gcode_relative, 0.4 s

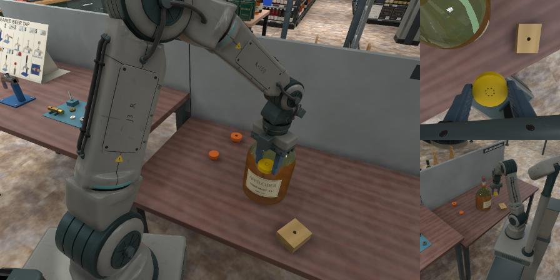R 351 -336 261, 0 0 -100, -72 -69 0, 48. Camera -188 -193 741, 80 3 -60, 6 -100 3

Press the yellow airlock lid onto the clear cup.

G91 G1 X40.6 Y-14.2 Z84.1 A-0.1 B0.1 C2.5 S37.9
